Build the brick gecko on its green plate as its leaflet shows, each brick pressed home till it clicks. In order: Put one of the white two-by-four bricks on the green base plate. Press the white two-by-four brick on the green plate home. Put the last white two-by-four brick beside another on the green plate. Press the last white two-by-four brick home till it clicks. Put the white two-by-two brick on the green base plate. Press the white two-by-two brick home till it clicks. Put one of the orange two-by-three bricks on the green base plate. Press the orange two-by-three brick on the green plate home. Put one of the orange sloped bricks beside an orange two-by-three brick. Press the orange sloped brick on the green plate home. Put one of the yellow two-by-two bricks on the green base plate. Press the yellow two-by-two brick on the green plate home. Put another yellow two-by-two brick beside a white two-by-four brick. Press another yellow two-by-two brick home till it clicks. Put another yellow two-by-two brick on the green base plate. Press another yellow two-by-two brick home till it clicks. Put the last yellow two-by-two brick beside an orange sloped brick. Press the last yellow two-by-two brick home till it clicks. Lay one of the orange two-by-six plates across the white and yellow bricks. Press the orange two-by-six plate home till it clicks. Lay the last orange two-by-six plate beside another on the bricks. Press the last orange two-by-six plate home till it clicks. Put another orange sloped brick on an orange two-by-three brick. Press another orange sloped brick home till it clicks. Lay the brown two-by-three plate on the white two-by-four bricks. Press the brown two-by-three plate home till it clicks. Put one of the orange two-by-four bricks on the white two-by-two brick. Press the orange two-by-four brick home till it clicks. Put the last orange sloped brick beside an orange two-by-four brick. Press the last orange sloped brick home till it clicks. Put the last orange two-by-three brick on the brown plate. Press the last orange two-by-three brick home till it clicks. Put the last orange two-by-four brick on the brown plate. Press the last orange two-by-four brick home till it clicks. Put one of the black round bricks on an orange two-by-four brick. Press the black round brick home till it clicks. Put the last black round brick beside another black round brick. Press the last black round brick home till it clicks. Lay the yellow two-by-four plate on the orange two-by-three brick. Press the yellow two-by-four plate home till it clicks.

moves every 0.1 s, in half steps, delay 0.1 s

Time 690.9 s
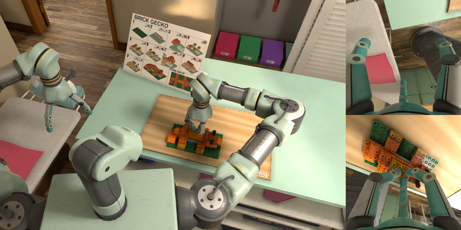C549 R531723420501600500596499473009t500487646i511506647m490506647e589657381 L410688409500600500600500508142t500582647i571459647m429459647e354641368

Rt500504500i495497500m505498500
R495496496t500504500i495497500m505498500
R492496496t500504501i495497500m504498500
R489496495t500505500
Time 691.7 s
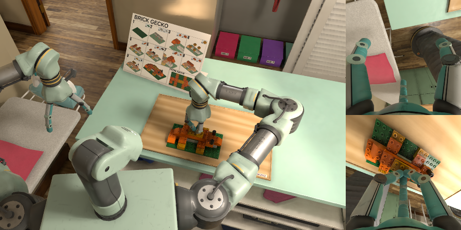C549 R529723420501600500596499473000t500492647i506503648m494503648e588657382 L410688409500600500600500508142t500582647i571459647m429459647e354641368

Rt500505498i493496496m507496496
R501502497
R501508497
R501514497
R501518497
R501514497
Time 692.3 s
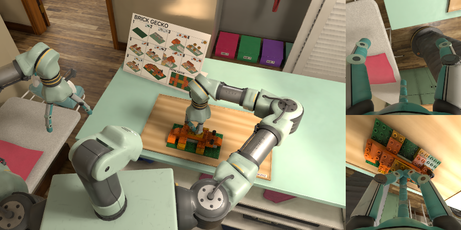C549 R529724419501600500596499473000t500492647i506503648m494503648e588658382 L410688409500600500600500508142t500582647i571459647m429459647e354641368

Ri494496496
R502508499498500501500t500511494i485491490m515492490
R506508501t500520488i474485480m526485480
R509508503t500526482i467482470m532482471
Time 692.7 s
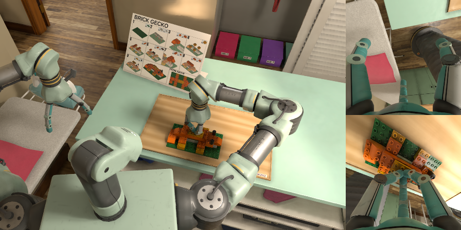C549 R529725419500600500596500473000t500493647i506503648m494503647e588659382 L409688408500600500600500508142t500582647i571459647m429459647e354641368

R514508503
R515504504i468482471
R515504504t500524484
R512504504
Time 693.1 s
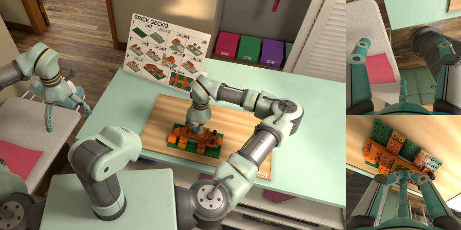C549 R530725420500600500596500473000t500494646i505503647m495503647e589659381 L409688409500600500600500508142t500582647i571459647m429459647e354641368

hold
R507504500
hold
R504498499
R504490499
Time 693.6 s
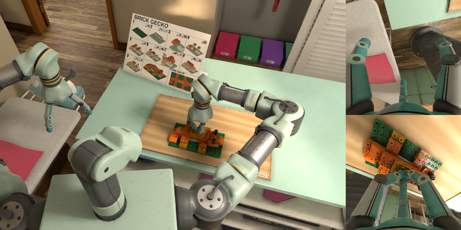C549 R531725421500600499596500473000t500494646i505503647m495503647e589659381 L409688409500600500600500508142t500582647i571459647m429459647e354641368

R504484499
R502480499
R501482497
hold
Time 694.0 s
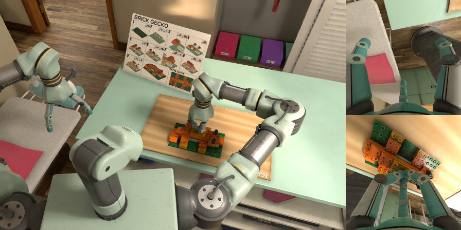C549 R532723421500600499596500473000t500494646i505503647m495503647e589658381 L410688409500600500600500508142t500582647i571459647m429459647e354641368

hold
hold
hold
R503506498t500520487i473484477m527484477
R507516495502500499500t500514492i481488485m519488486
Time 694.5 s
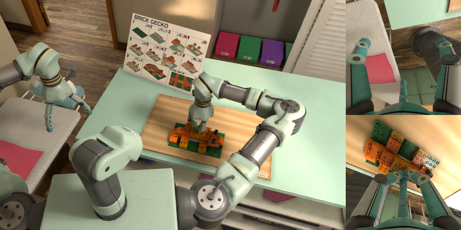C549 R532723421500600499596500473000t500494646i505503647m495503647e589657380 L410688409500600500600500508142t500582647i571459647m429459647e354641368

R507528495t500507496i489493492m511493492
R504532495t500501499i496497497m504497497
R501532497t500502498
R499536496t500507496i491494494m510495494
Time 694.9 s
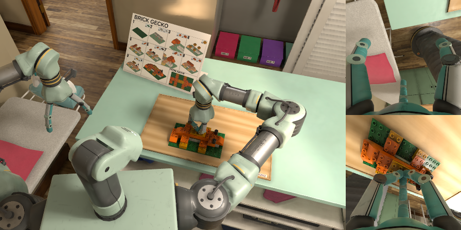C549 R533726421500600501596500473000t500492646i506503647m494503646e590659380 L410688408500600500600500508142t500582647i571459647m429459647e354641368

R501534497t500516490i479487484m521488484
Rt500525484i470482474m531483473
Ri470482474
Rm531483473
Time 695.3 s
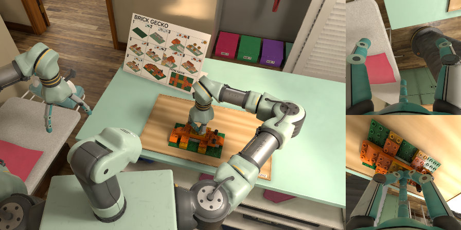C549 R533727421500600502596500473000t500494645i504503645m494503646e590660380 L409688408500600500600500508142t500582647i571459647m429459647e354641368

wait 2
R503512493t500524485i470482475m532482473
R503496493
R503476493
R501454494
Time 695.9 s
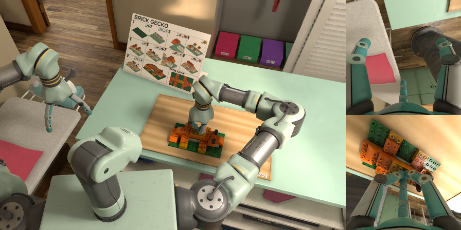C549 R533726421501600500596499473000t500494646i505503646m495503647e590659380 L409688409500600500600500508142t500582647i571459647m429459647e354641368

R501424494i469482473
R498402494t500523484i470482473m531483472
R497382492500508500500t500506494i486491488m515492487
R495370493500522500500t500472503i520511502m481511502
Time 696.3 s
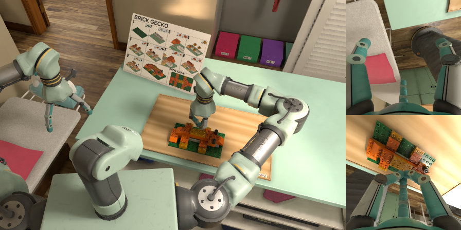C549 R533716421501600500596500473000t500494646i505503647m495503647e590655379 L410688409500600500600500508142t500582647i571459647m429459647e354641368

R494362487500552500500t500451502i541523502m460524502
R492362481500584500500t500448502i547528502m454528502
R492380474500614500500t500466498i537522499m463522499
R491402470500634500500t500485498e491456494
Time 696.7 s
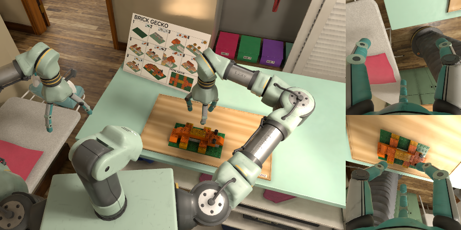C549 R532695419500600500584500446084t500446649i542524649m459524649e589645378 L410688409500600500600500508142t500582647i571459647m429459647e354641368

R489436466500644500500e494480499
R489464466500648500500m497502499
R489484466500650500500
R490494468500650500500
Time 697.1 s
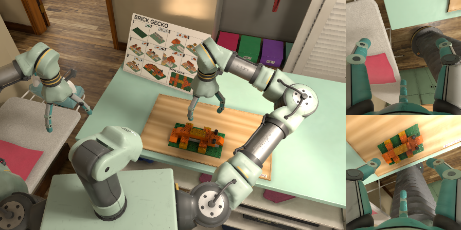C549 R531685414500600500514500401109t500438647i554531647m446531647e589641377 L410688409500600500600500508142t500582647i571459647m429459647e354641368

R490498468500652500500
R489498466500652500500
R490498465500652500500
R490498465500652500500
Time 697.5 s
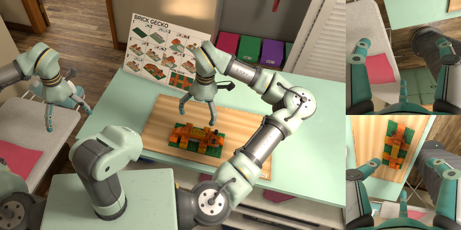C549 R529685409501600500438500422109t500438647i554532647m446531647e589644378 L410688409500600500600500508142t500582647i571459647m429459647e354641368

R490498468500652500500
R490498468500652500500
R489498466500650500500
R489498466500650500500
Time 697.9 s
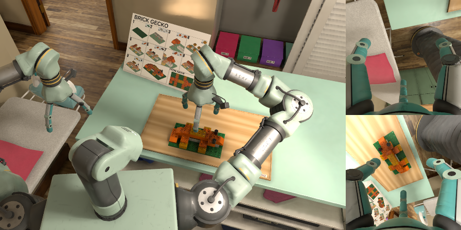C549 R528685404501600500400501491109t500438647i554532647m446531647e589649380 L410688409500600500600500508142t500582647i571459647m429459647e354641368

R490498468500642500500
R492498471500632500500
R494498477500600500500
R496498483500568500500
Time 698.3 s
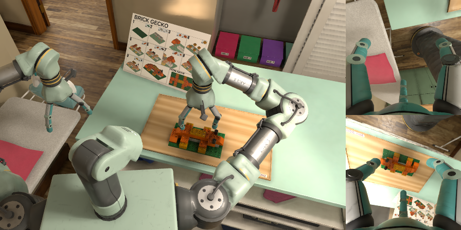C549 R526685400501600500419501558109t500438647i554532647m446531647e588653382 L410688409500600500600500508142t500582647i571459647m429459647e354641368

R498498490500538500500
hold
hold
hold
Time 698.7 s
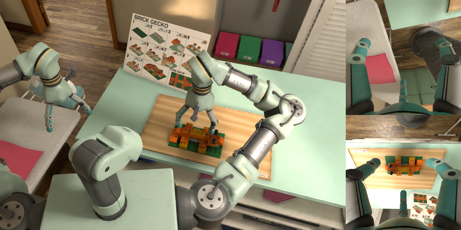C549 R526685399501600500430501571109t500438647i554532647m446531647e587654382 L410688409500600500600500508142t500582647i571459647m429459647e354641368

R499498498
hold
hold
hold
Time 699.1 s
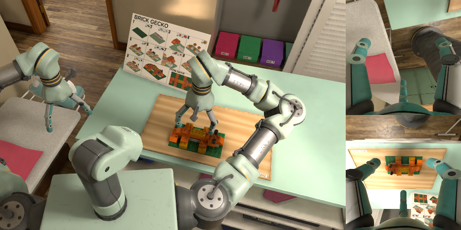C549 R526685399501600500430501571109t500438647i554532647m446531647e587654382 L410688409500600500600500508142t500582647i571459647m429459647e354641368

hold
hold
hold
hold
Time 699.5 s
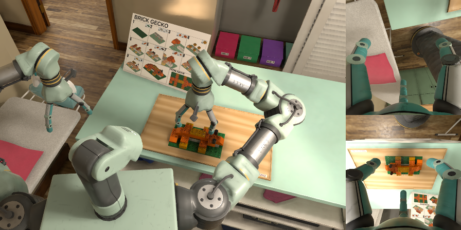C549 R526685399501600500430501571109t500438647i554532647m446531647e587654382 L410688409500600500600500508142t500582647i571459647m429459647e354641368

done
